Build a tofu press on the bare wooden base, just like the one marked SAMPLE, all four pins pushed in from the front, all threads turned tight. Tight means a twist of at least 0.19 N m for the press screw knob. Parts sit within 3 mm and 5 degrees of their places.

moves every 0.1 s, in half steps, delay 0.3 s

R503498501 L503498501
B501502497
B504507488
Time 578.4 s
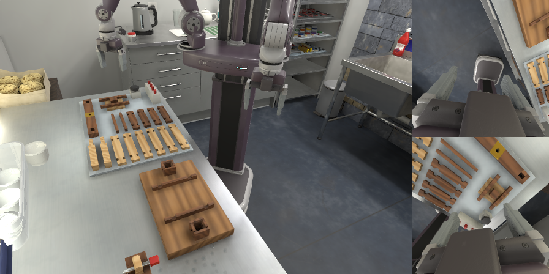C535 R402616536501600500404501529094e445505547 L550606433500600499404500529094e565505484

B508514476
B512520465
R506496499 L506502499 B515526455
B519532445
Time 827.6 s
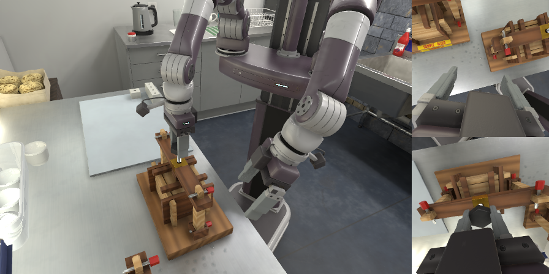C535 R486617391500600500544500410040e505519444 L525611345458591499499500600094e575518395

R499498503
R499492503
R499488503
R502486503
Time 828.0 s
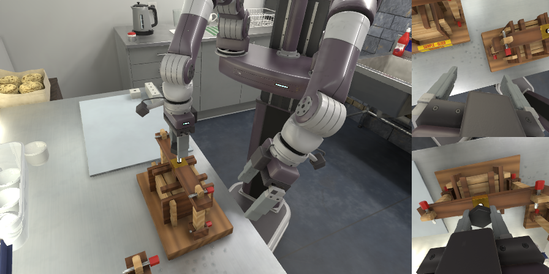C535 R486617391500600500544500410040e505518444 L525611344458591499499500600094e575518395

hold
hold
hold
hold
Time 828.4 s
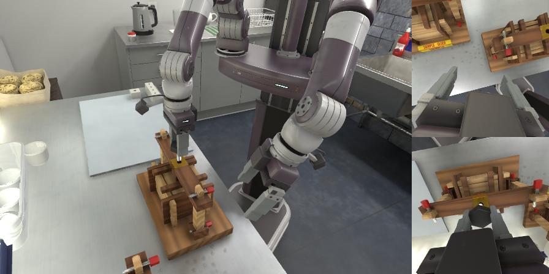C535 R487616391500600500544500410040e506517445 L525610344458591499499500600094e575518395

R499502503500502500500
R499506503
R499508503
R501510502
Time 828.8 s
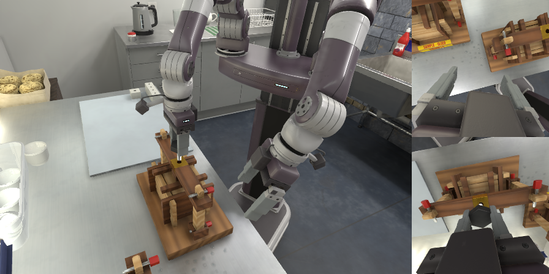C535 R486616391500600500543500410040e505517444 L525611344458591499499500600094e575518395

R501510502
R501510502
R499512503
hold
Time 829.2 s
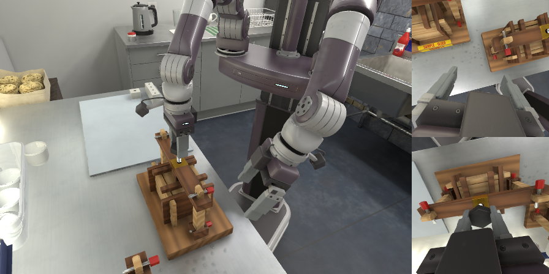C535 R486617391500600500543500410040e505518444 L525610345458591499499500600094e575518395

hold
R502508503
R502504503
R501500502
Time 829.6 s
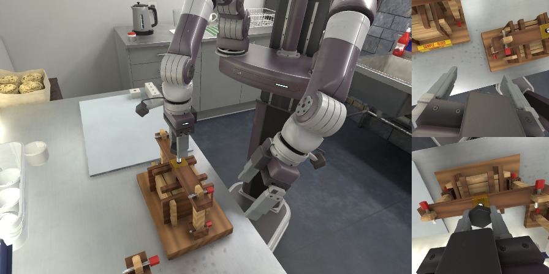C535 R486617391500600500543500410040e505519444 L525611345458591499499500600094e575518395

R499494503
R499490503
R502488503
hold
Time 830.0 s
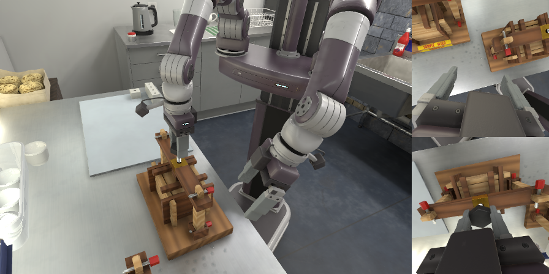C535 R486617391500600500543500410040e505518444 L525611344458591499499500600094e575518395

hold
hold
R499498503
hold
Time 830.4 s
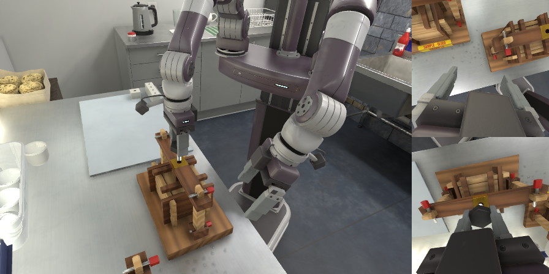C535 R487616391500600500543500410040e505517444 L525610344458591499499500600094e575518395

R499500503
R502504503
R502508503
R499510503
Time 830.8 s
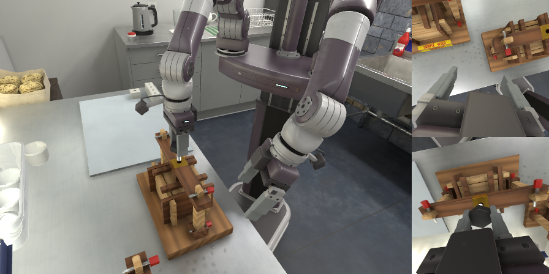C535 R486616391500600500543500410040e505518444 L525611344458591499499500600094e575518395

R499508503
R499510503
hold
hold
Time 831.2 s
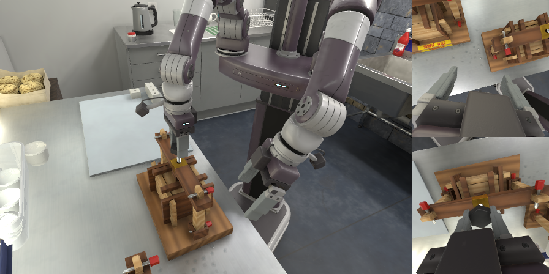C535 R486617391500600500543500410040e505518444 L525610345458591499499500600094e575518395

R499506503
R500504504
R502498503
R502492503
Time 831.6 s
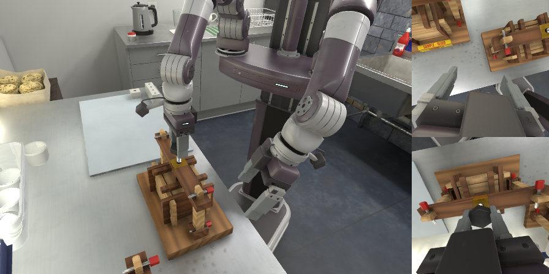C535 R486617391500600500543500410040e505519444 L525611344458591499499500600094e575518395

R500488504
R500488504
hold
R501496502
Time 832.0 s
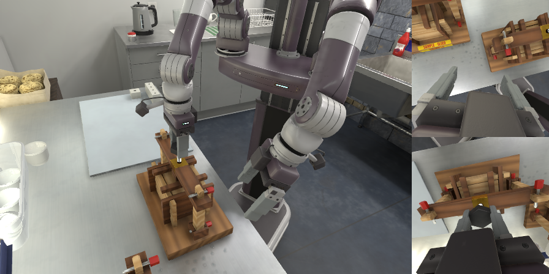C535 R486616391500600500543500410040e505518444 L525611344458591499499500600094e575518395

hold
hold
R499500503
R499504503501500502500
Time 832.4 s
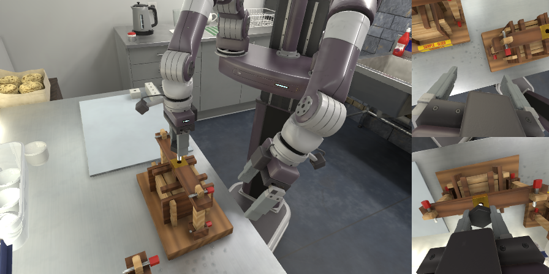C535 R487616391500600500543500410040e505517444 L525611344458591499499500600094e575518395

R499510503
R501512502
R502510503
R502510503
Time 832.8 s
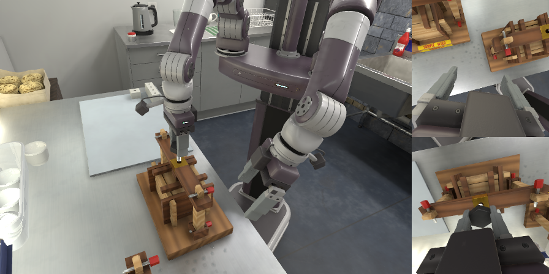C535 R486617391500600501543501410040e505518444 L525611344458591499499500600094e575518395

hold
hold
R500508504
R500504504
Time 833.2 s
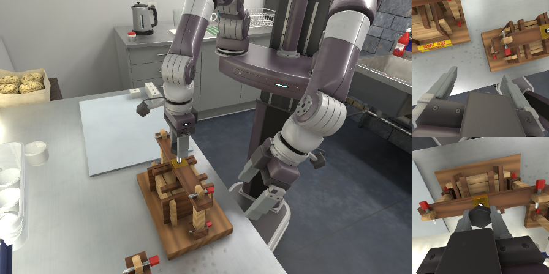C535 R486617391499600500543501410040e506519443 L525610345458591499499500600094e575518395

R500498504
R500492504
R500488504
R501488502
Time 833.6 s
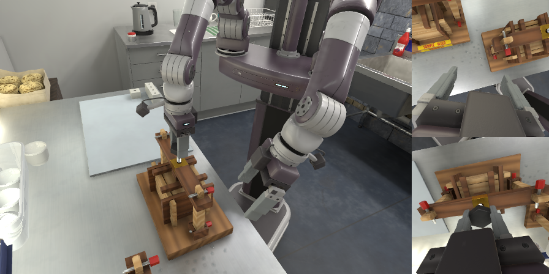C535 R486617391499600501543501410040e506519444 L525611344458591499499500600094e575518395

R501492502
hold
hold
R501500502
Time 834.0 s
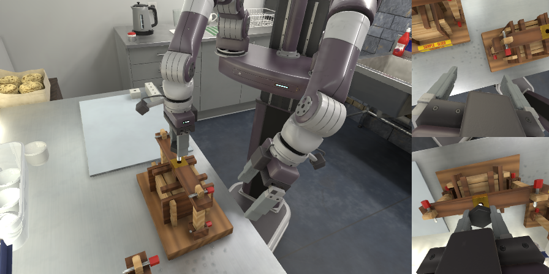C535 R487616391500600501543501410040e506518444 L525610344458591499499500600094e575518395

R501502502
R501508502
R501512502
R501510502
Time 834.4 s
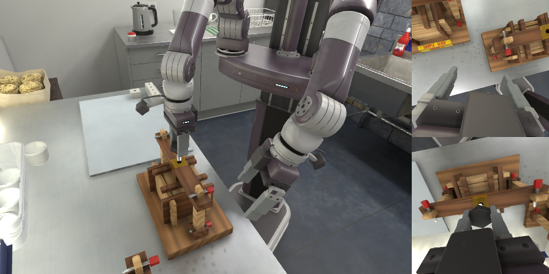C535 R487616391500600501543501410040e506518444 L525611344458591499499500600094e575518395

R499508503
hold
hold
hold
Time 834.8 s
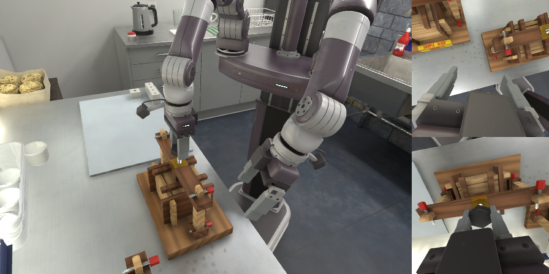C535 R487619390500600501543501410040e505520443 L525611344458591499499500600094e575518395

hold
R501502502
R501508502
R499514503
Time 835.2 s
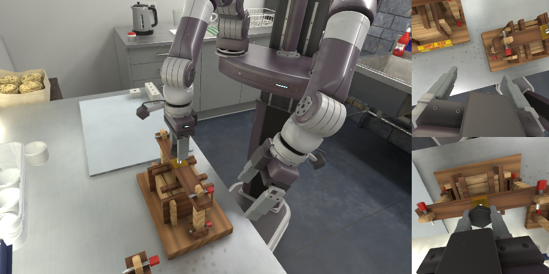C535 R487619390500600501543501410040e505520443 L525611344458591499499500600094e575518395

R499518503
R502516503
R502510503498508501500
R499504503497550499500
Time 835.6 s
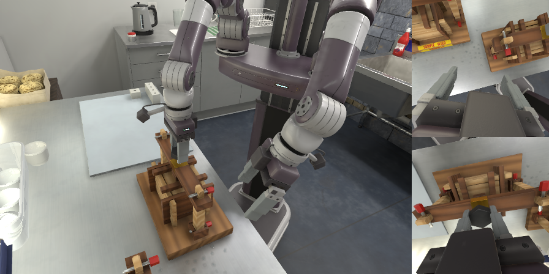C535 R486622390500600501543501410040e505522442 L525611344458591499499500600094e575518395

R499502503499592498500
R499502503499612498500
R500502504499618498500
R500502504497618499500
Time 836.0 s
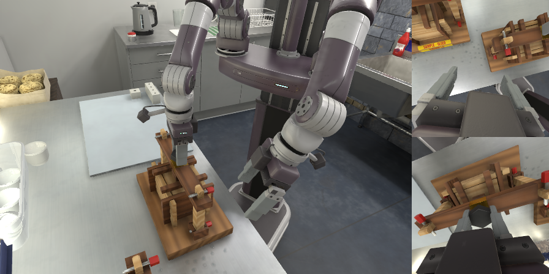C535 R487623390499600500510501400040e505523442 L525611344458591499499500600094e575518395

R500502504497616499500
R500502504499618498500
R499502503499616498500
R500502504497618499500
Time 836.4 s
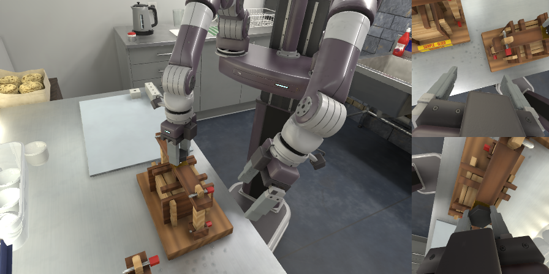C535 R487623390499600500430500429040e505523442 L525611344458591499499500600094e575518395

R500502504497618499500
R500502504499618498500
R500502504499618498500
R500502504497618499500
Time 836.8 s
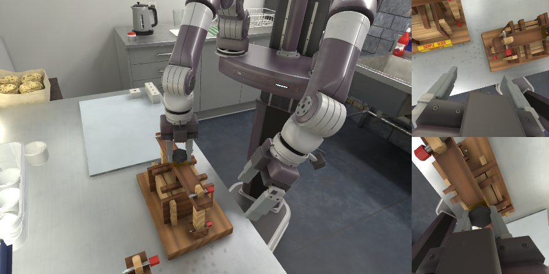C535 R487624390499600500400499508040e505523442 L525611344458591499499500600094e575518395

R502502503497618499500
R502502503499616498500
R500502504499618498500
R500502504499618498500
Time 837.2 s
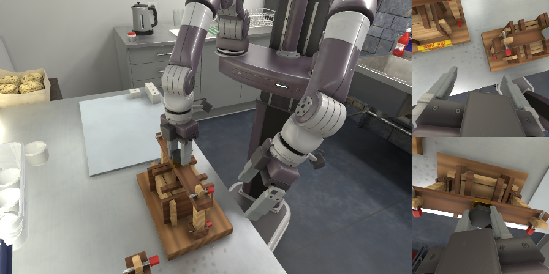C535 R487624390499600500442499582040e505523442 L525611344458591499499500600094e575518395

R502502503499616498500
R501502502499616498500
R501502502500618500500
R501502502500618500500
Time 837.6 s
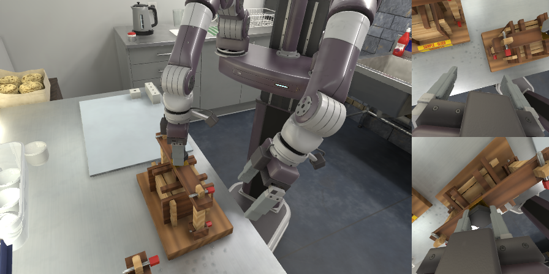C535 R486624390500600500525500597040e505523442 L525611344458591499499500600094e575518395

R502502503498618501500
R502502503498618501500
R501502502500608500500
R501502502500570500500
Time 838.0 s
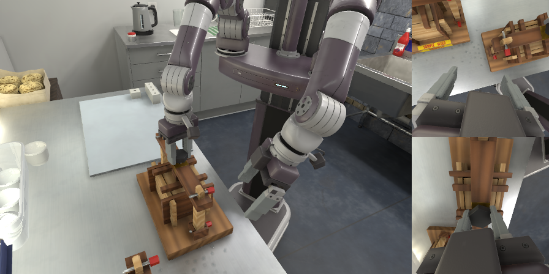C535 R487624390500600500591500542040e505523442 L525611344458591499499500600094e575518395

R499502503500526500500
hold
hold
R501502502500500500516
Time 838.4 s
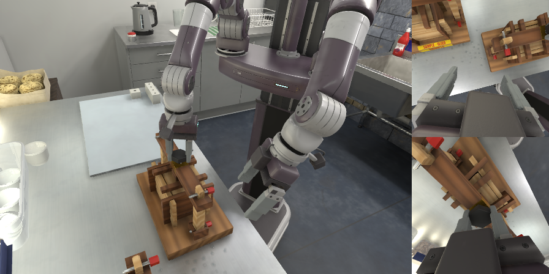C535 R487624390500600500600500491040e505523442 L525611344458591499499500600094e575518395

hold
hold
hold
R500496504500492500500
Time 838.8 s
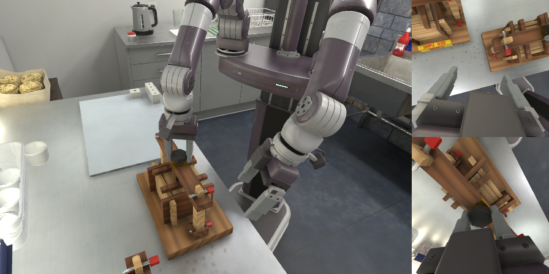C535 R487624390500600500600500491056e505524442 L525611344458591499499500600094e575518395

R500496504500452500500
R500498504501408502500
R501498502501388502500
R501498502500384500500
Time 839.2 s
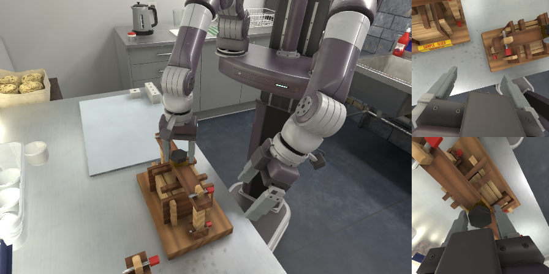C535 R487624390500600500600500507056e505523442 L525611344458591499499500600094e575518395

R499498503500386500500
R499498503500386500500
R499498503500384500500
R499500503501384502500
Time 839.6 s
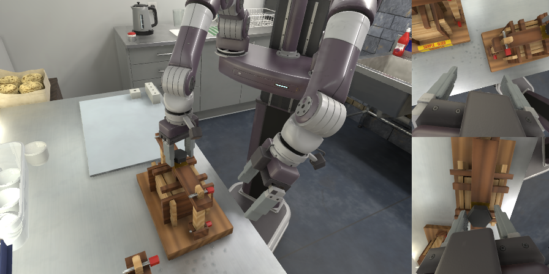C535 R487624390500600500561500579056e505523442 L525611344458591499499500600094e575518395

R502500503501384502500
R502498503502384499500
R499498503502384499500
R499498503501384502500
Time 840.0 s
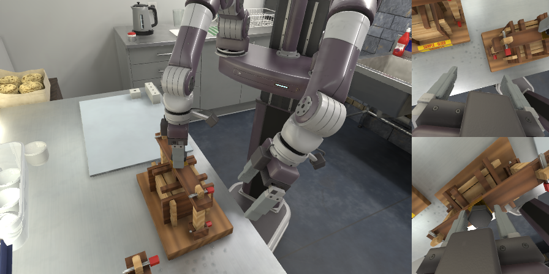C535 R487624390499600500478500598056e505523442 L525611344458591499499500600094e575518395

R501498502501384502500
R501498502500384500500
R499498503500384500500
R499498503500384500500
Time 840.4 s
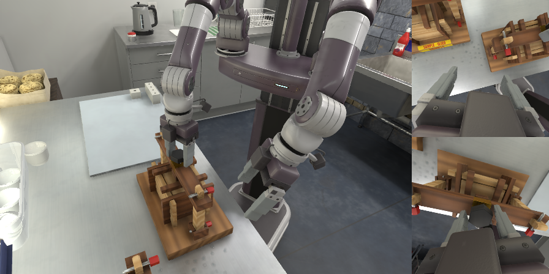C535 R487624390500600501411499546056e505523442 L525611344458591499499500600094e575518395

R499498503501384502500
R499498503501386502500
R501498502500386500500
R502498503500384500500
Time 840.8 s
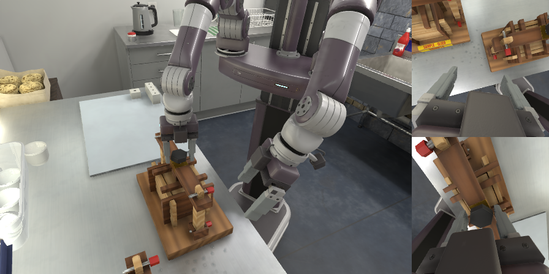C535 R486624390500600500408500461056e505523442 L525611344458591499499500600094e575518395

R500498504501384502500
R499498503501384502500
R501500502500384500500
R501498502500392500500
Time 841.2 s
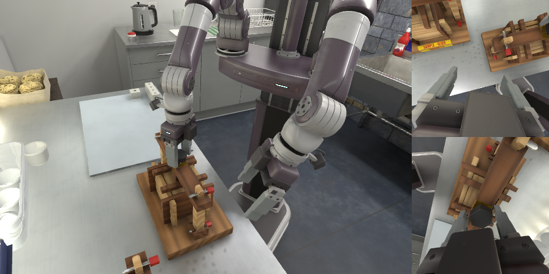C535 R487624391500600500470500404056e505523442 L525611344458591499499500600094e575518395

R499498503500432500500
R499498503500476500460
R500498504500498500460
R502498503500502500460
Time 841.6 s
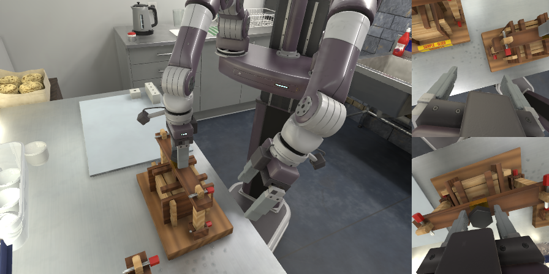C535 R487624390500600501541501409056e505524442 L525611344458591499499500600094e575518395

hold
R499498503500508500500
R499498503498548501500
R499498503498592501500
